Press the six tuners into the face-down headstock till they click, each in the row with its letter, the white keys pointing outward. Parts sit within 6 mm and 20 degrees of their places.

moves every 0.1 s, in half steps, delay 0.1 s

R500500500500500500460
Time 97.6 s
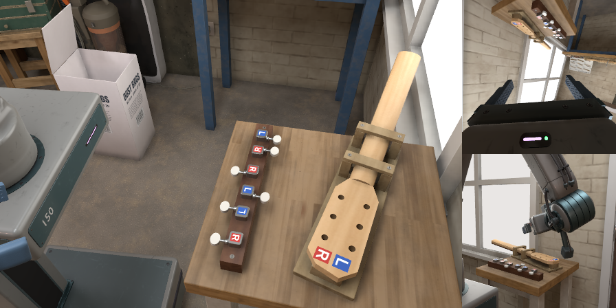C547 R444577304579525556439528574110e389494324

R509504514492494500460
R524512536481486498460
R539518553473480498460
R542520558469476497464
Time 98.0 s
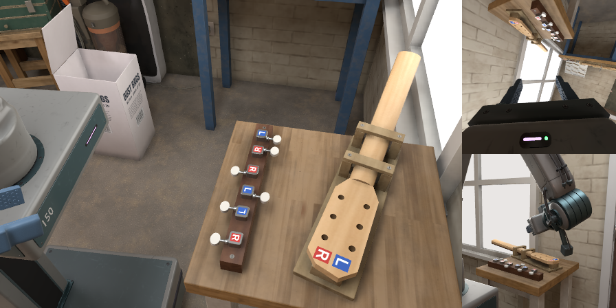C547 R446578307577528558436533570070e390493326

R542520558467476497500
R540520559467476497500
R540520559467476497500
R542520558467476497500
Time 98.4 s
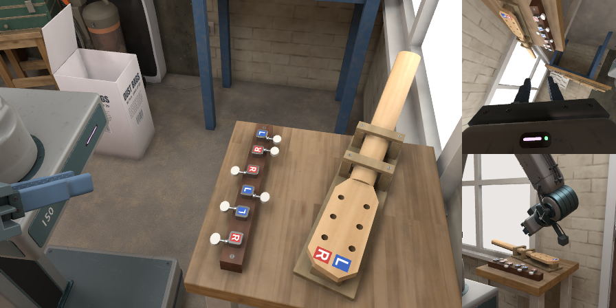C547 R455583321566541562426549546034e395491333

R541520556467476497500
R541520556469476497500
R541520556469476497500
R541520554469476497500
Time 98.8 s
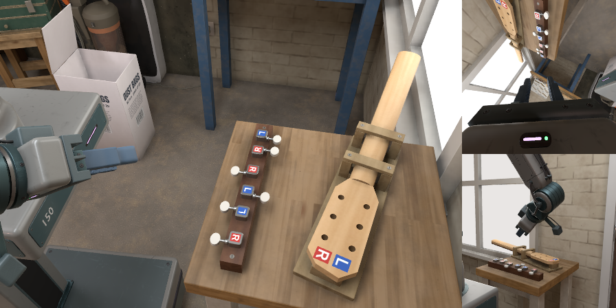C547 R464587333556555562422559519034e398489341

R541522556467476497500
R541520554467476497500
R541520554469476497500
R540520552468476495500
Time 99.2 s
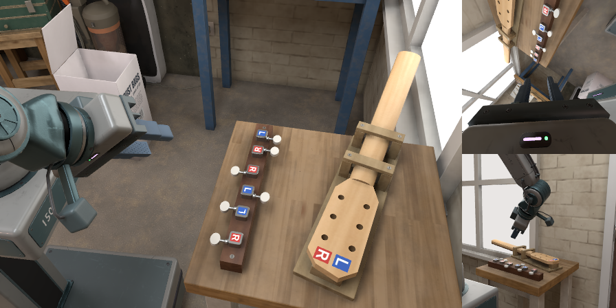C547 R472592344547568557422562491034e400488349

R543520554468476495500
R543518554467476497500
R542520552467476497500
R542520552469478497500
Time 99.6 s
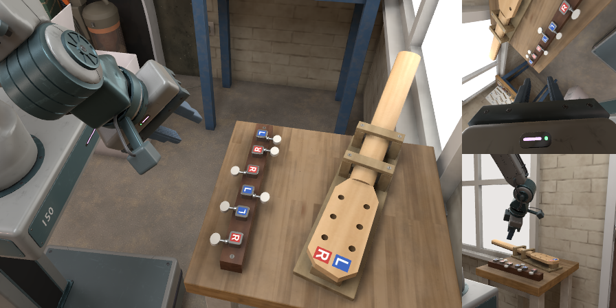C547 R481596355540579547427558463034e402487353

R540520550469478497500
R540520550467476497500
R542520552467476497500
R544520552469476497500
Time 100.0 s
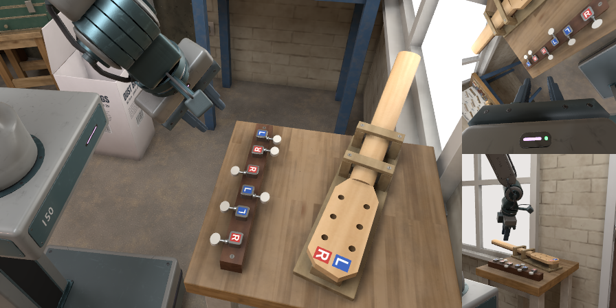C547 R490600366535588534437548439034e406488353

R544522550469476497500
R542524550467476497500
R542528550467476497500
R542530548466476495500
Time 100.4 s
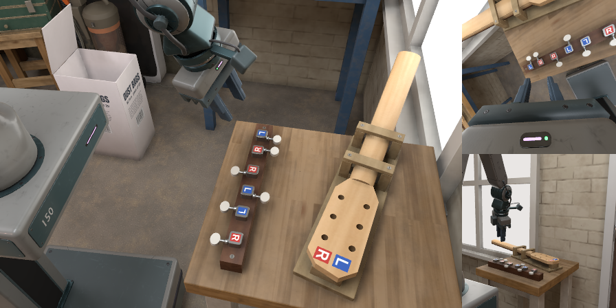C547 R499605376532593519450533420034e416490352

R541534546466476495500
R539538545466476495500e563522552
R536544541467476497500
R532550534467476497500
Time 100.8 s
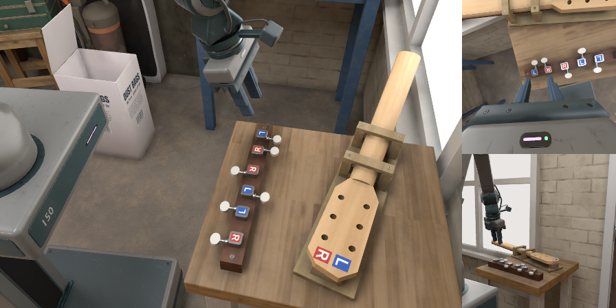C547 R507612386533594502466514407034e429494361

R524552525473480498500
R514554517485488497500
R508546508
R502532502
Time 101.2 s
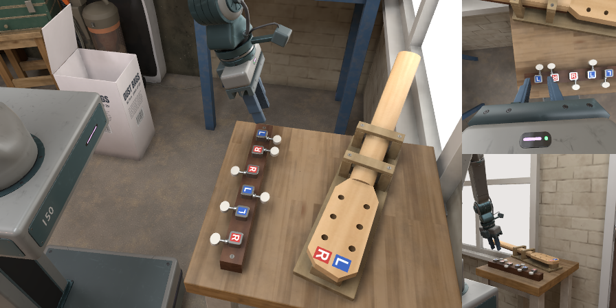C547 R512623391534594492477500403034e440500373

R500516500
hold
hold
R500500500
hold
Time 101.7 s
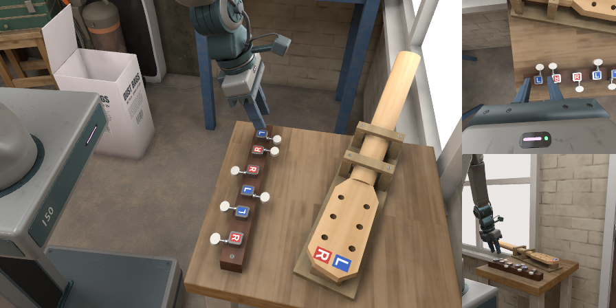C547 R512626391535593492477500403034e443502375

hold
R500504500
R500518502
R501532504
R499542504
R498542502
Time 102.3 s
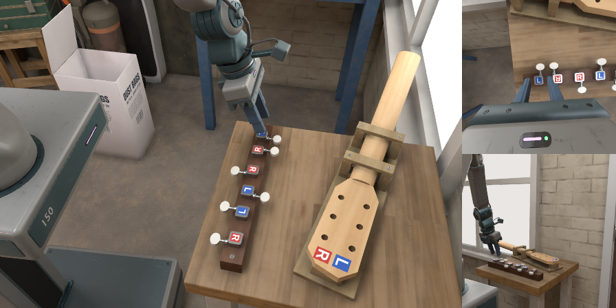C547 R512630392535594492477500403034e445504378

R500534500
R500524500
R500512500
hold
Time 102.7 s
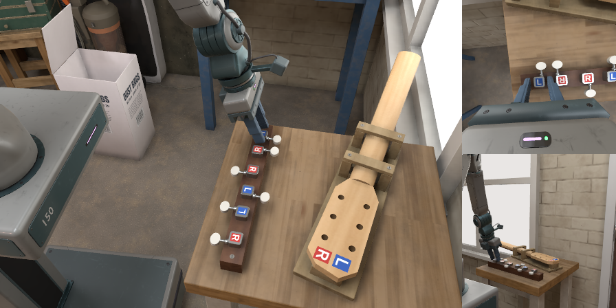C547 R512637392535594492477500403034e448508383

hold
R500500498500500500466
hold
hold
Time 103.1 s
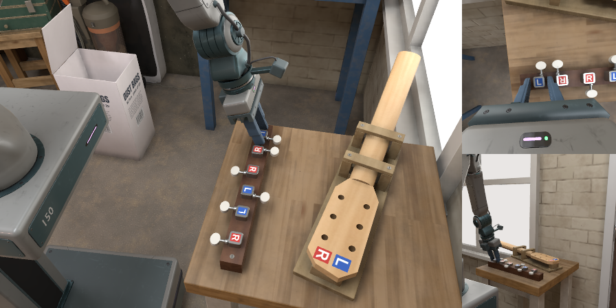C547 R512638392535594492477500403029e448508384

hold
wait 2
R500476500
R502450500
R505422495500502500500
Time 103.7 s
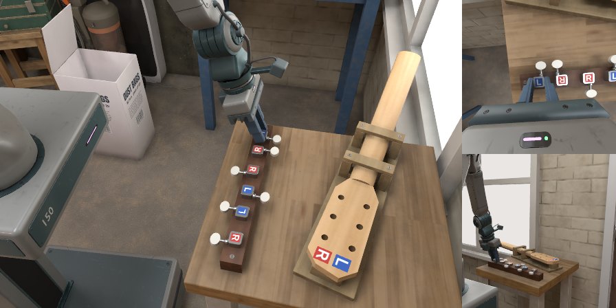C547 R512636392534594492477500403022e448507383

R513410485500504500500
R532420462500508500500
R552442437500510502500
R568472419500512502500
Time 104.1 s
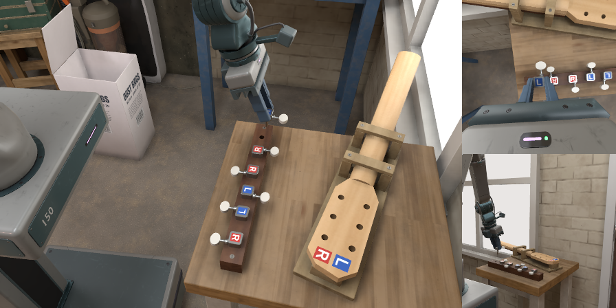C547 R515619388535593491474500403022e440500371

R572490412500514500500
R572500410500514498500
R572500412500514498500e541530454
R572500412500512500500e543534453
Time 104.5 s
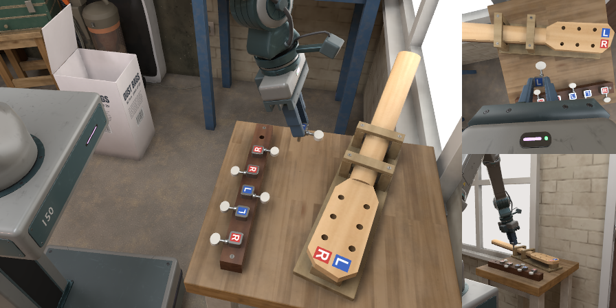C547 R527616373533594488466500406022e446503362

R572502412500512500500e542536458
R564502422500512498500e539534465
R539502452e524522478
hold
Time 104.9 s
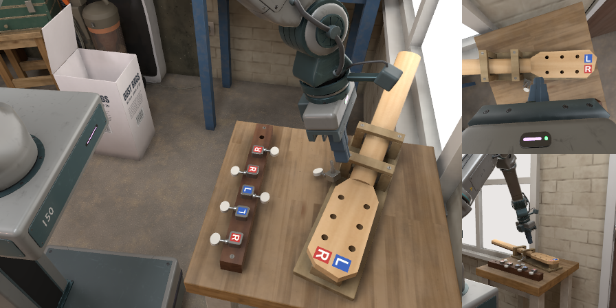C547 R542616355532594485458500409000e455510353

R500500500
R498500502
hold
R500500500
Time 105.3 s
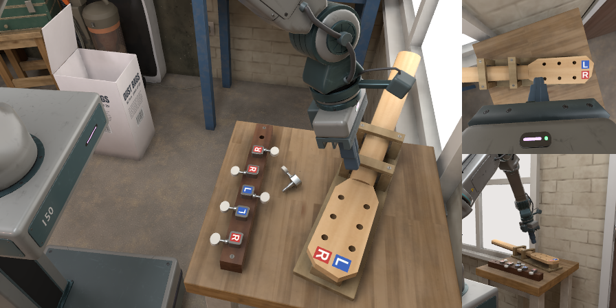C547 R546616351532593484456500410000e456511352

hold
R498502502500512502530
R492504508503532503500
R484510518503554505500
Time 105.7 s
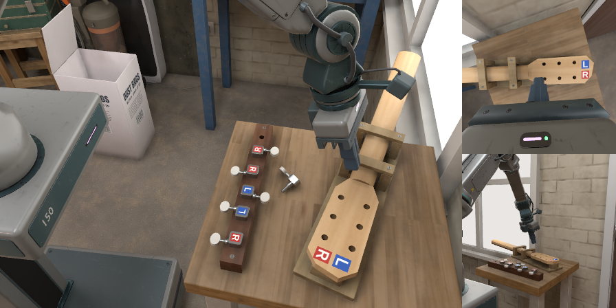C547 R546616351532593484455500410000e456512353

R477514526505574505500
R472516529506586507500
R470518529506592507500
R470520529506594509500
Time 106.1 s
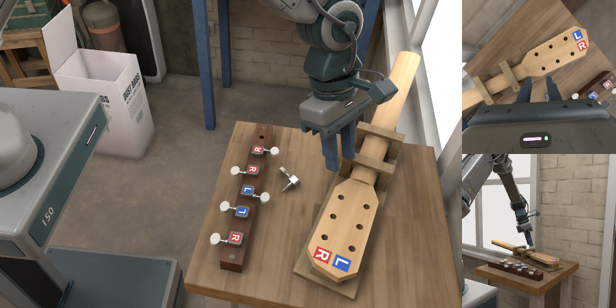C547 R542618355520595477423501437030e459514363

R470524531506596509500e529534528
R472526529506596507500e529534518
R471530527506594507500
R475534524508592506500
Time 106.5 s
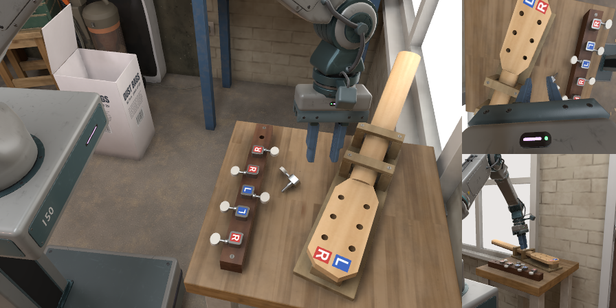C547 R535624362495597476400496508030e465520369

R478536519508590506500
R482534512506580507500
R485528507506562507500
R491524504503540503500
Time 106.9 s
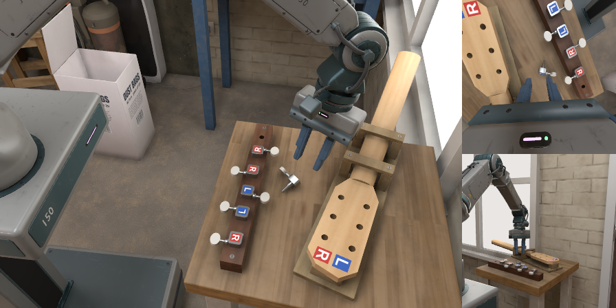C547 R531630366480597489420491560030e470527370

R492524500500518502500
R494518499500504500500
hold
R500502500
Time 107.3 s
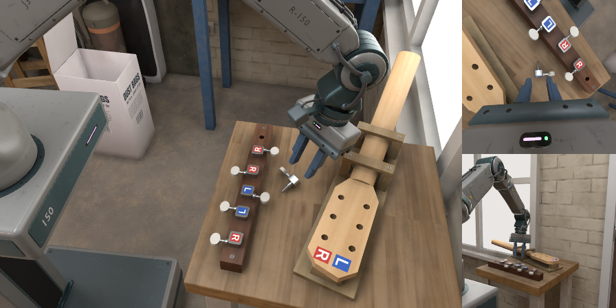C547 R529636367475597496438487577030e471529370

hold
hold
R496520499500504498500
R491538498497506497500
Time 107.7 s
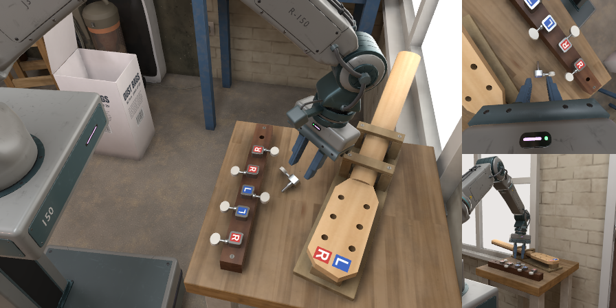C547 R529636367475597496437487577030e471529370

R491542496
R493530497
R495516497
hold
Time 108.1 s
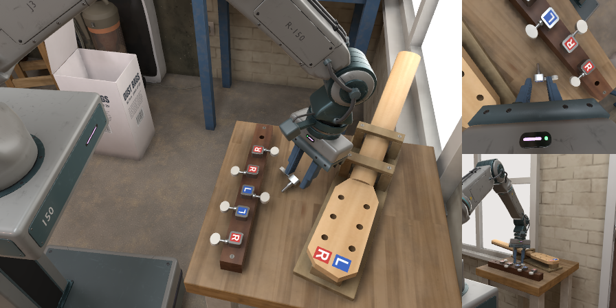C547 R527643366477597495439489579030e473532371

hold
R498502500500500500470
hold
hold
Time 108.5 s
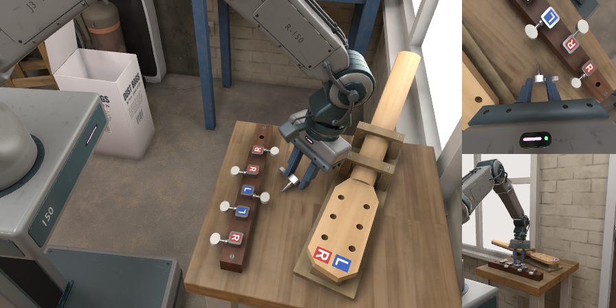C547 R527643367477597496439489579021e473532371

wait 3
R500490498
R500474498500498500500
R502454500500490500500
R500442500500480500500
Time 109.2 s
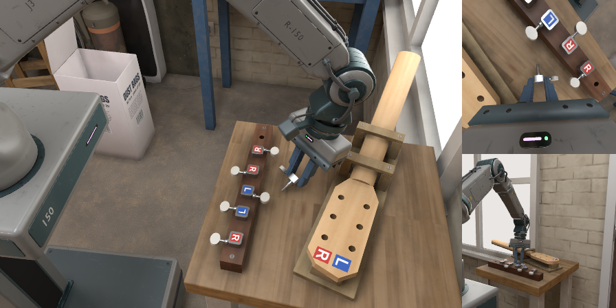C547 R527641366477597495439489579021e472530371

R502434498500462500500
R503432493500444500500e475464489
R507438486500430502500
R511446477500420502500
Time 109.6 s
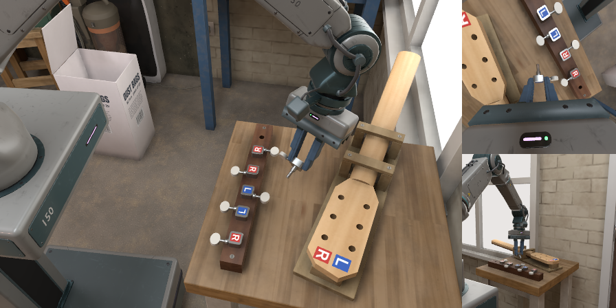C547 R527628366479597490421490561021e467523370

R514460470502416502500
R517470467502416500500
R518480461500418500500
R520486461500416500500
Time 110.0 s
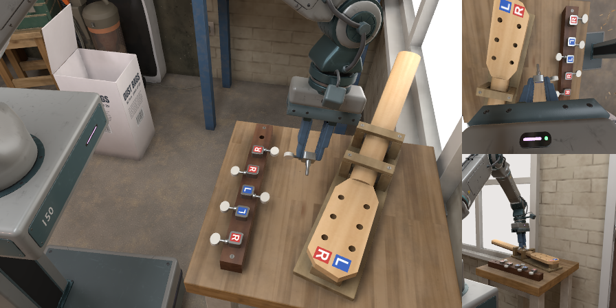C547 R530620360488597480401489507021e462518366

R520492461500416500500
R522496460502416502500
R520500463507416505500
R518500463512416508500
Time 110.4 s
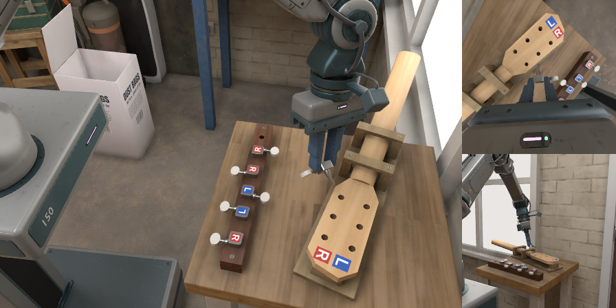C547 R534618352501597477414489450021e460515360

R515500466518416518500
R511500467521416528500
R508502470519416539500e535556429
R504502470516416544500
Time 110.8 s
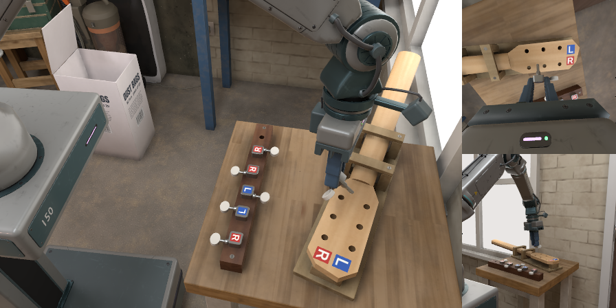C547 R537617345500599489459490409021e461518346

R504500470508416545500
R503500469500414545500
R505498466492414545500
R506498462488416546500
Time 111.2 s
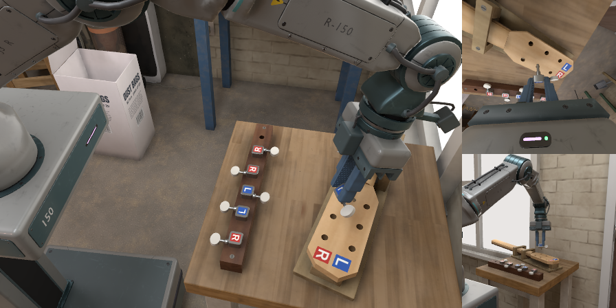C547 R538617339478597489513492401021e471532340

R507498459481420543500
R509498459474426539500
R510498461469440536500
R509500465468454532500
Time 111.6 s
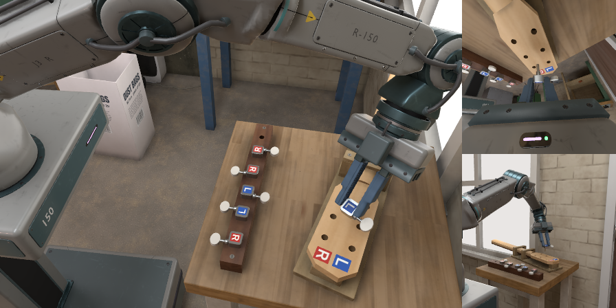C547 R540617330463582457572496431021e478543347

R508502472469470527500
R507504478474480520500
R503510487480490513500
R500514492489496507500
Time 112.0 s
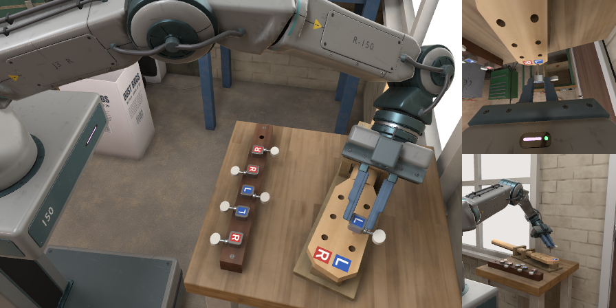C547 R542617324462563433587500450021e482551355

R499510496
hold
R500500500500500500500
R500500500
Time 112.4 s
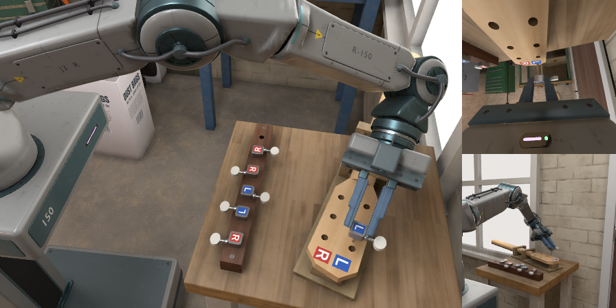C547 R542619323461559429588500452021e483554356

hold
hold
R502510498
R501520494500498500500
R501532494
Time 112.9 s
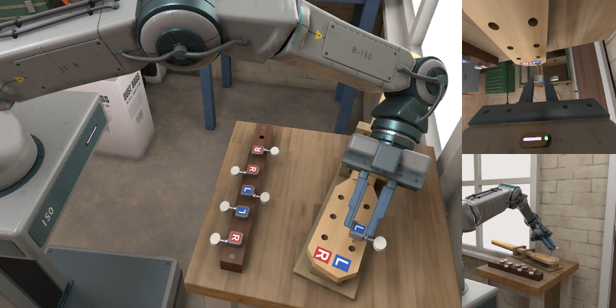C547 R542620323461558429588500452021e484555356

R500538498
R500542500
R500540500
R500532500
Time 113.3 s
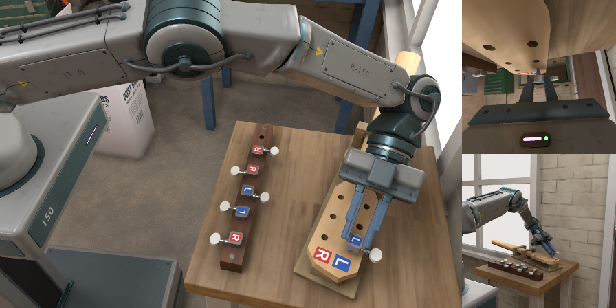C547 R542628322461558429588500453021e485559356

R498528500
R500532500
R500538500
hold
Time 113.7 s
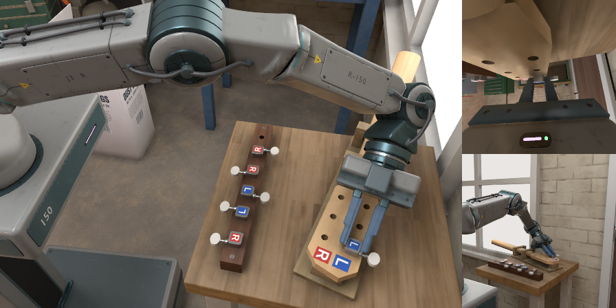C547 R542630322462557427588499453021e485562357

hold
hold
R500516498e500496484
R500500498
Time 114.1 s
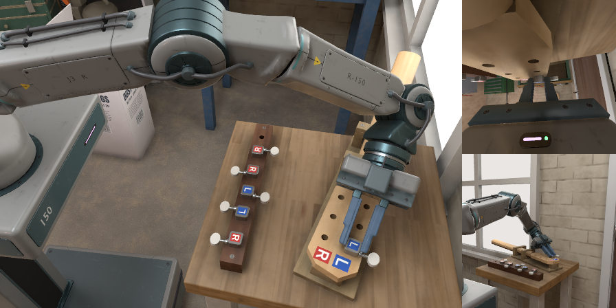C547 R542630322461556427588499453021e486563357

R500496498
hold
hold
R500496500502500502510
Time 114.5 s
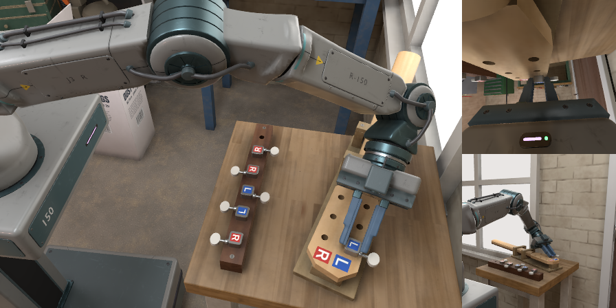C547 R542630322462558428588500453021e485561355

R500498500502500502507
hold
R500498498
R500492500
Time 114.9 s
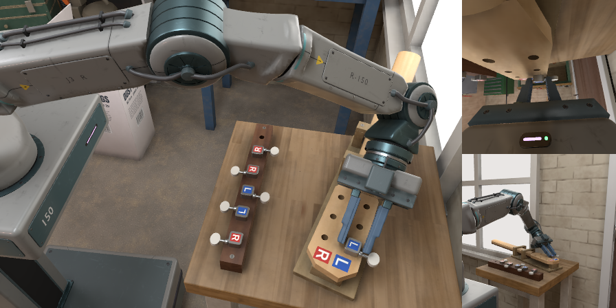C547 R542630322461559429588501453028e485561355

R500484500
R500468500500502498500
R496452501501504496500
R486454503506512488500
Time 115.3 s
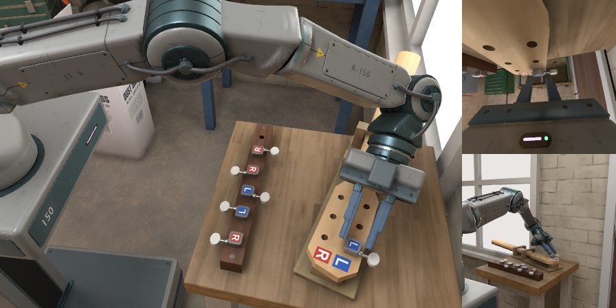C547 R542625322461559429588500452028e485559355

R477468505510520479506
R471482507511524475500
R465490508512524473500
R463496508512524473500
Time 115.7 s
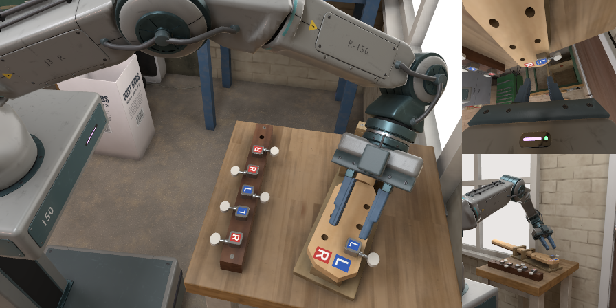C547 R538619323461567437581493442034e480547351

R461498507512526473500
R461500509513526475500
R461502509513526475500
R463502508512526473500
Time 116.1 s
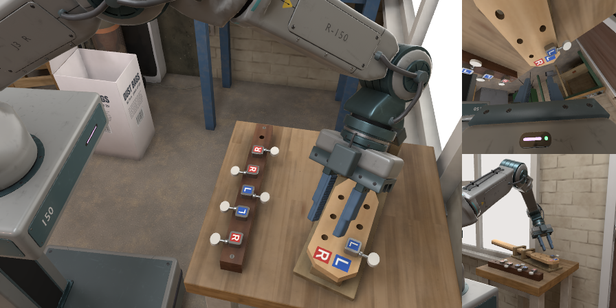C547 R529619325466581451566483426034e473533345

R463504508512524473500
R463502508512524473500
R463502508513524475500e451452474
R465502508513526475500
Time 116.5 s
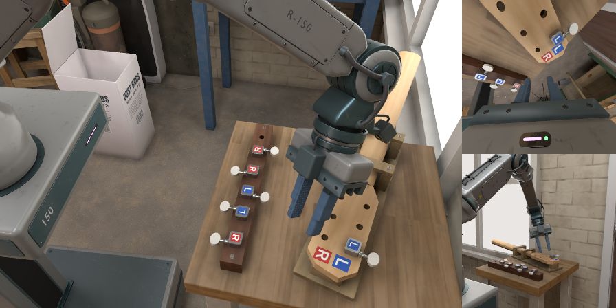C547 R522620327476590464548478415034e464522341

R464502506512526473500
R465500508512524473500
R465500508512524473500
R467502507513524475500
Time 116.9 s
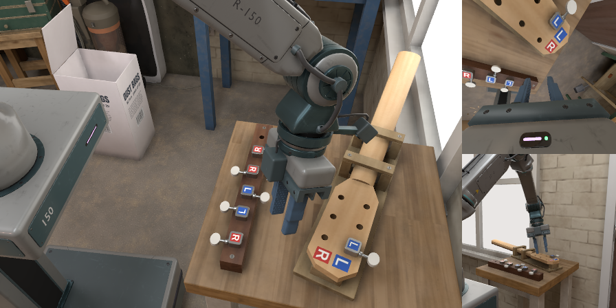C547 R514620328488596475528479406034e453512338

R464502506513524475500
R464502506512524473500
R464502506512526473500
R466506505513526475500
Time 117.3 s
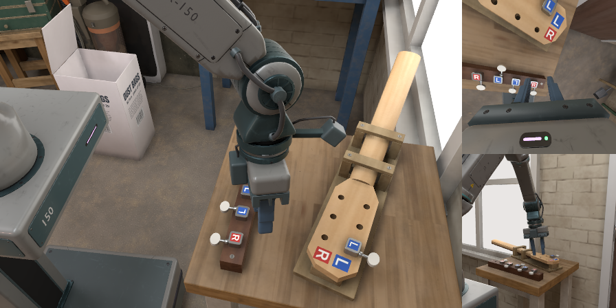C547 R507621330504599484507484402034e442504337

R469508507513524475500
R470512505510524473500
R470516505510524473500
R476524503509522477500
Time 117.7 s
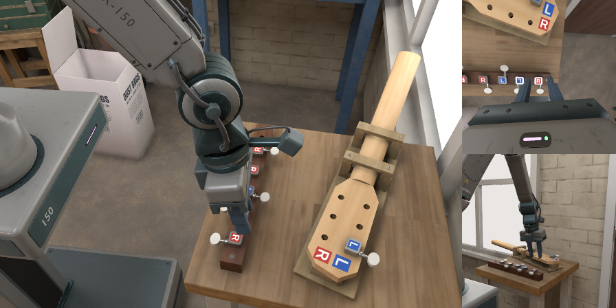C547 R500623331520597490487493401034e434499339

R482530502508516482500
R490530502506508490500
R496524501
R500512500
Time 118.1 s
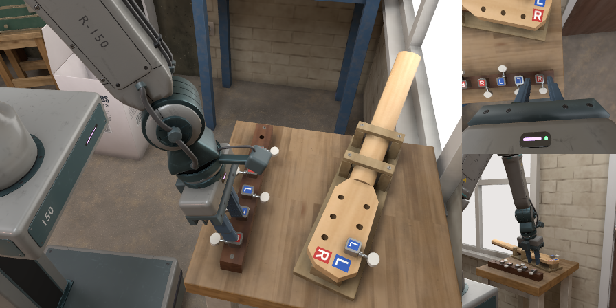C547 R497628331530595493477500403034e433498340

hold
R498500500
hold
R500504500
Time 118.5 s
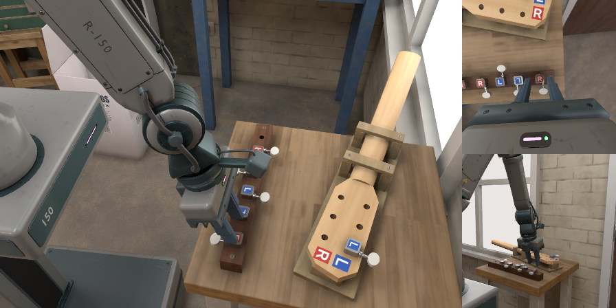C547 R497629331530595493477500403034e435499340

R502522500
R502538498
R502542498
R500534498
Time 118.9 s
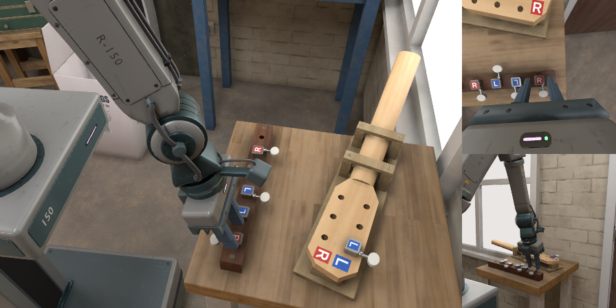C547 R498635331530595494477500403034e439501341

R500518500
R500506500
hold
R498500500500500500466
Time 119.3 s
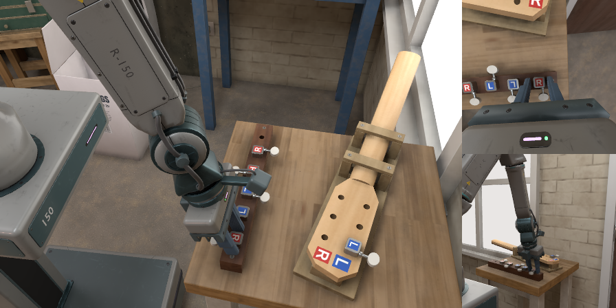C547 R498638331530595494477501403034e443503342

R500500500
hold
hold
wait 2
R500478500
